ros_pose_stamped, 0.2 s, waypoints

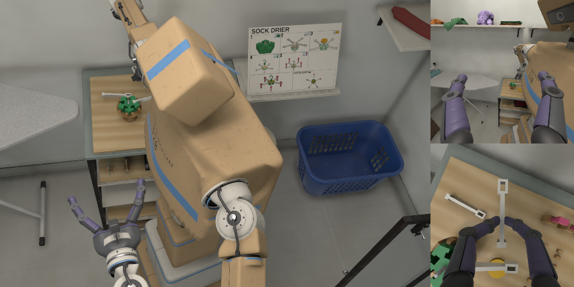R -60 -650 110, 4 -42 -91, -99 -12 1, 2, tips 0 -10 145, 0 9 146. L 276 126 671, -12 -99 -7, -99 12 6, 126, tips 0 75 146, 0 -74 147. Base. Camera 343 622 1567, -31 -48 -82, -90 42 9
right_pose: {position: {x: -0.0603, y: -0.6502, z: 0.1099}, orientation: {x: 0.730, y: -0.648, z: 0.160, w: 0.147}}
right_gripper: {position: 0.0021}
right_thumb: {thumb_x: 0.0000, thumb_y: -0.0100, thumb_z: 0.1450}
right_index: {index_x: 0.0000, index_y: 0.0087, index_z: 0.1459}
left_pose: {position: {x: 0.2755, y: 0.1261, z: 0.6715}, orientation: {x: 0.501, y: -0.533, z: 0.437, w: 0.523}}
left_gripper: {position: 0.1261}
left_thumb: {thumb_x: 0.0000, thumb_y: 0.0746, thumb_z: 0.1460}
left_index: {index_x: 0.0000, index_y: -0.0741, index_z: 0.1465}
base: {forward: 0.0000, left: 0.0000, turn_left: 0.000}

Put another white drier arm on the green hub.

right_pose: {position: {x: -0.0293, y: -0.6446, z: 0.1275}, orientation: {x: 0.780, y: -0.588, z: 0.171, w: 0.130}}
right_gripper: {position: 0.0000}
right_thumb: {thumb_x: 0.0000, thumb_y: 0.0043, thumb_z: 0.1376}
right_index: {index_x: 0.0000, index_y: -0.0134, index_z: 0.1338}
left_pose: {position: {x: 0.2753, y: 0.1263, z: 0.6716}, orientation: {x: 0.501, y: -0.533, z: 0.438, w: 0.523}}
